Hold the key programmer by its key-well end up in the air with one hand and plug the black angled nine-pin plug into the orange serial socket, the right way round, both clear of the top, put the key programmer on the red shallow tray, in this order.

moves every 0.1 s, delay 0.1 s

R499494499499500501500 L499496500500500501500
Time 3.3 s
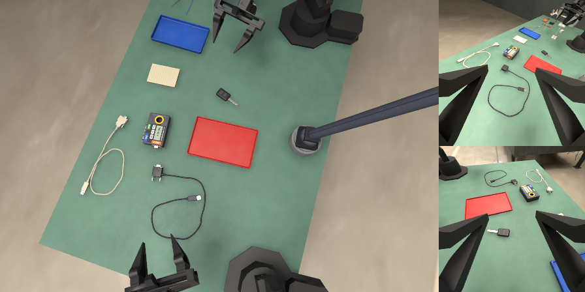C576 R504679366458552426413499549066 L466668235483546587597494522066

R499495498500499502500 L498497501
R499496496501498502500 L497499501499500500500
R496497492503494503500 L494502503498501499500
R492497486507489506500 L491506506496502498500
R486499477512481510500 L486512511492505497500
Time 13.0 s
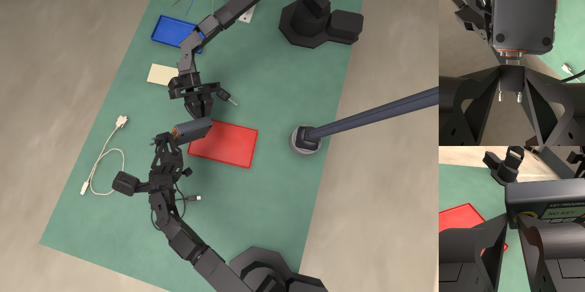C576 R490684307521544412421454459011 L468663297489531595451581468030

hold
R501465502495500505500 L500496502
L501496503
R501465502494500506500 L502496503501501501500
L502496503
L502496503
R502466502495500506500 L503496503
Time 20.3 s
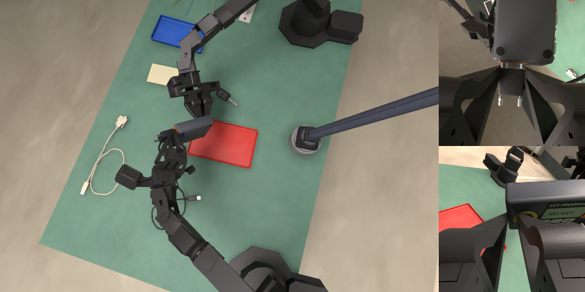C576 R490683307521542412423452459011 L471664299495531595449581471030

R506490498 L496478497
R503478499496499504500 L499489498502499502500
R499465499494501506500 L502499499501501500500
R499462500 L503502500500501500500
R498461500 L504503500
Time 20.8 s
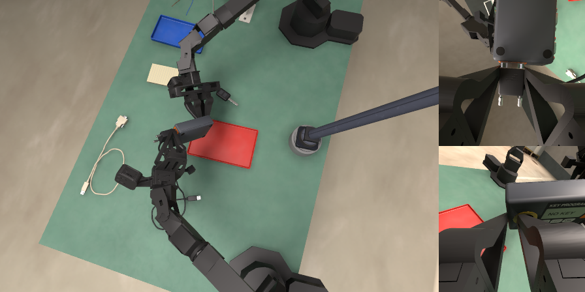C576 R491683307521541411422452459011 L471664299495531595449581471030

hold
R498461500
hold
hold
L504502500499502500514
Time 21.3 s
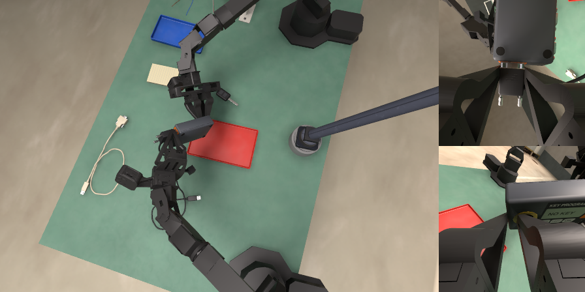C576 R491683307521542412422452459011 L471664299495531595449581471030

hold
L503501501
hold
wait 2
L503495500501500500500
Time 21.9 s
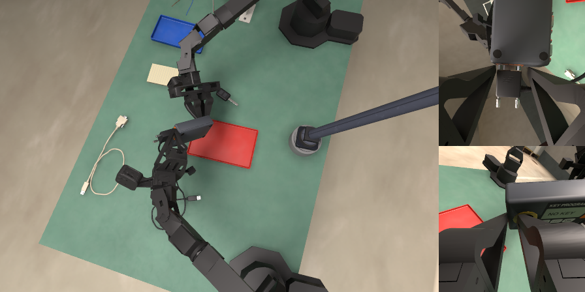C576 R491683307521541411422452459011 L472665299496532595449581471044

L504487498503500501500
L505483495504500502500
L508482490
L510482485
L509482480
R498463501494500507500 L507481475
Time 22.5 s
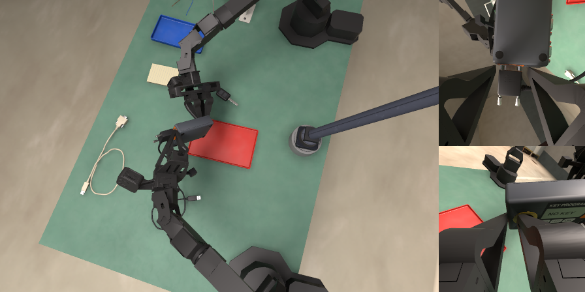C576 R491683307521541411422452459011 L473664297496531595449581472044

R498465501495500508500 L505479470
R499467501496499511500 L501471464
R501471499496497515500 L496461459503500504500
R502481499498494520500 L493456454
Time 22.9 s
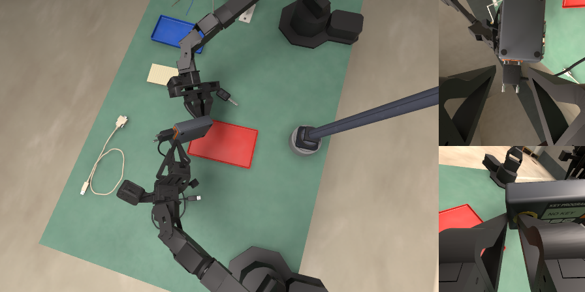C576 R490683307521542411423451459011 L474661290496530595449581472044

R503497498501490524500 L492454452501499504500
R504507498503487529500 L494458456
R502511499504485533500 L496465465500499504500
R501513499504483536500 L499474476500499504500
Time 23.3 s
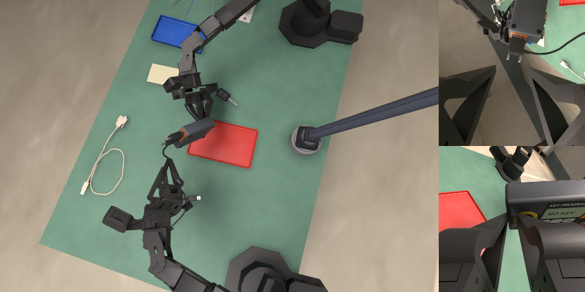C576 R491687307519549415438438451011 L471652276496530595450582472044

R500514500505482537500 L501480486
R500514500505480537500
R499513501505479537500 L502485496
R498512501506478537500
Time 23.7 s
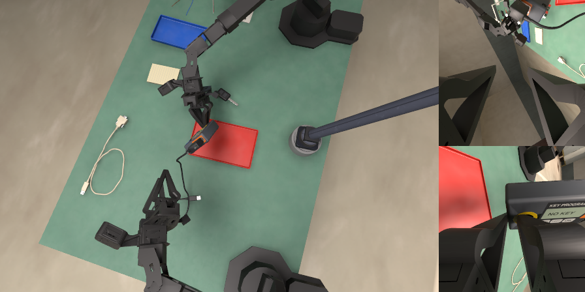C576 R490694308514561422477425438011 L470649270495532595450581470044

R497511501506477536500
R497510501507476535500
R496509501507475535500
R495509501507475535500
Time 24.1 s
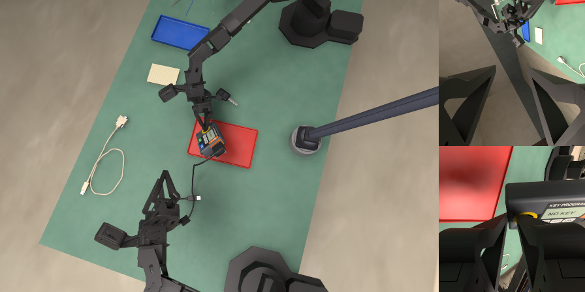C576 R490700309508571430523430432011 L470649270495532595450581470044

R494508501507474534500
R494507501508473533500
R494506501508472533500
R493505501509473532500
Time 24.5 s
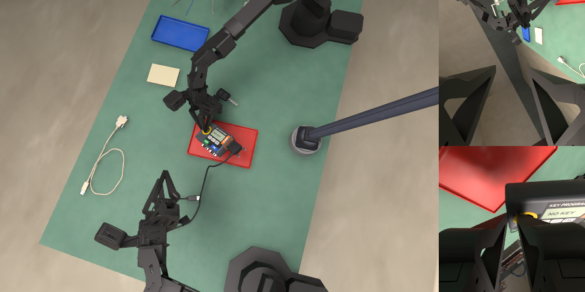C576 R488704310499578438564453440011 L470649270495532595450581470044

R493503500508474530500
R494501500508477526500
R495499499506480521500
R497498498505485516500
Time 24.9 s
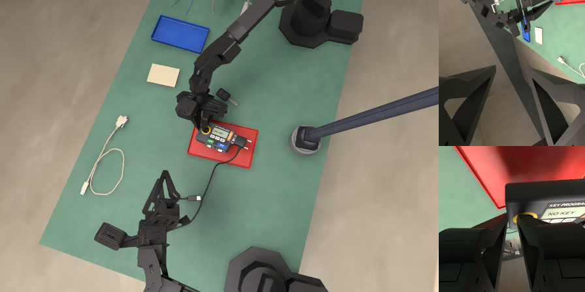C576 R485707311490583445590484460011 L470649270495532595450581470044

R498497498503491510500
R499495497501495506500
hold
hold
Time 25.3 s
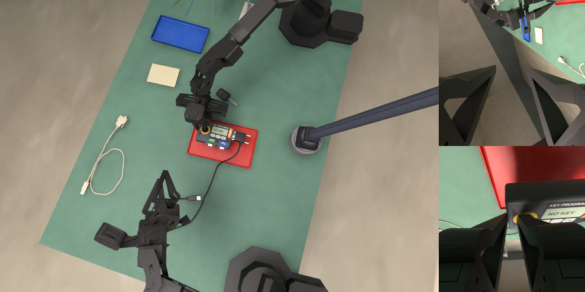C576 R485709311486585448596499472011 L470649270495532595450581470044

hold
R500493496
R500495496497500501500
R500501496
R501509496498500500500
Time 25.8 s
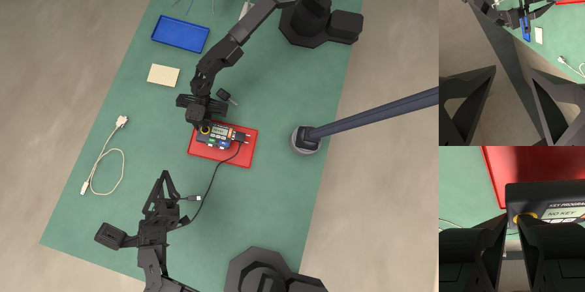C576 R485709311486584448596500473011 L470649270495532595450581470044

R500514497
R501516497
R500514497
R500511497499500500500
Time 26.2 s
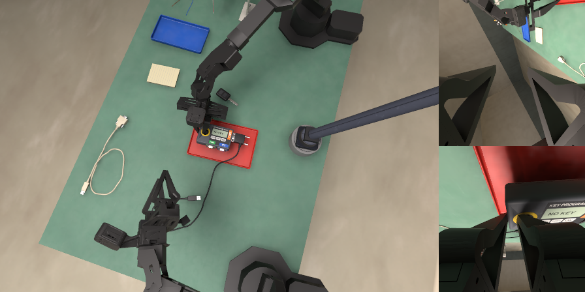C576 R485715311486584448596499474011 L470649270495532595450581470044

R500508497
R500506497
R500504497
R500502497
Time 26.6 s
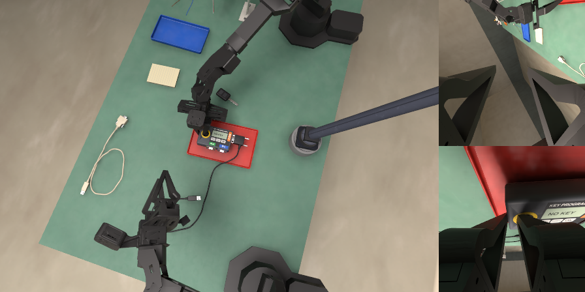C576 R485719311487585448597499474011 L470648270495532595449581470044

R501500497
hold
R501498498
hold
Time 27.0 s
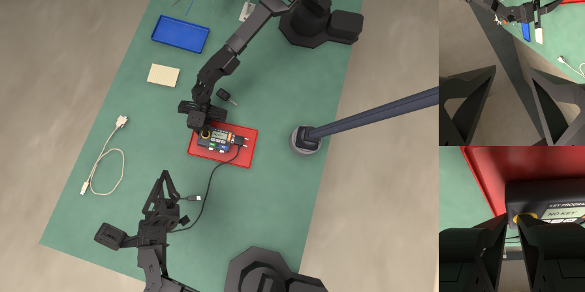C576 R485720311487584448596499473011 L470648270495532595449581470044

R501497498
hold
R497485497498500502500
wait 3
R497485497497500502516
hold
hold
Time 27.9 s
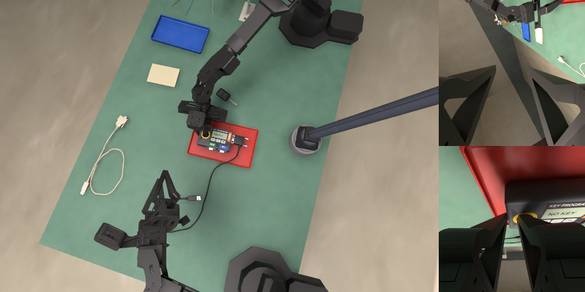C576 R485720311487584448596499473017 L470648270495532595449581470044

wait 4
R498482498498500502500
R499478498
R499474501497500503500
R497468503497501503500
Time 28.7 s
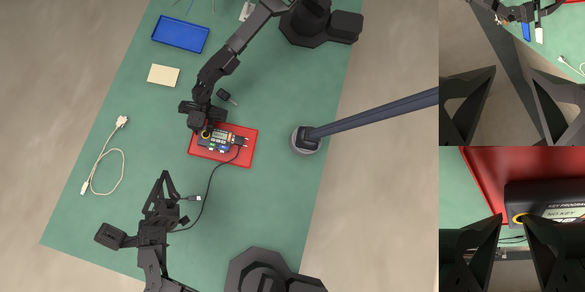C576 R485720311487584448596498473026 L470648270495532595449581470044

R497461506
R497452508
R496439509496501505500
R496427509495501506500
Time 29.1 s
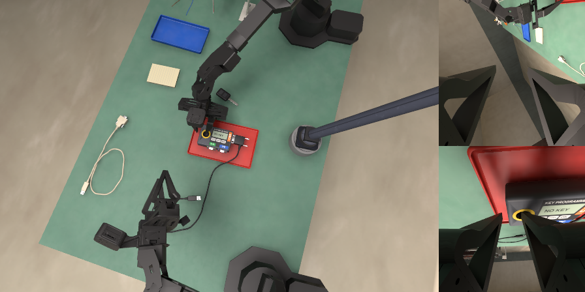C576 R485717313488585449596497473026 L470648270495532595449581470044

R497421510
R498421511
R499429510
R497438508
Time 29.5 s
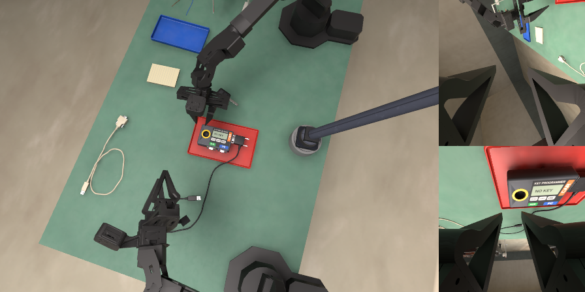C576 R486704316487585448596498473026 L470648270495532595449581470044

R497450505
R496459502
hold
hold
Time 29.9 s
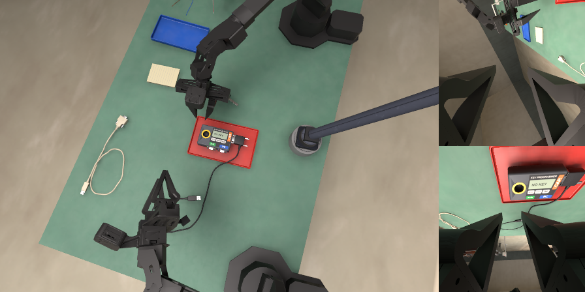C576 R486698318487585449596498473026 L470648270495532595449581470044

hold
hold
hold
hold
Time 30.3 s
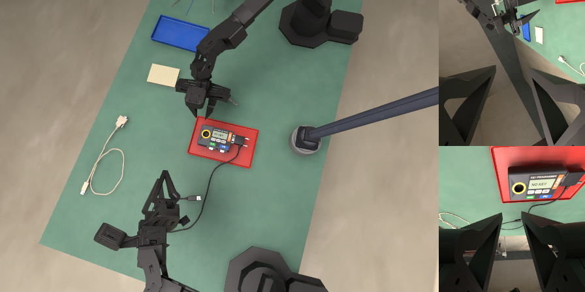C576 R486698318487585449596498473026 L470648270495532595449581470044

hold
hold
hold
hold
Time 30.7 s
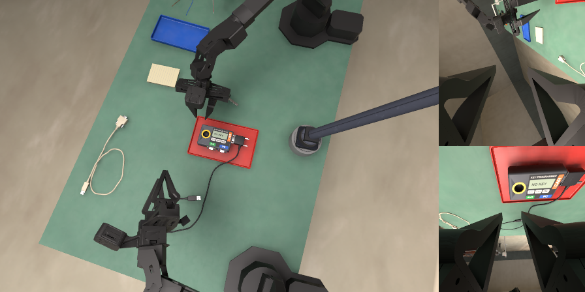C576 R486698318487585449596498473026 L470648270495532595449581470044

done
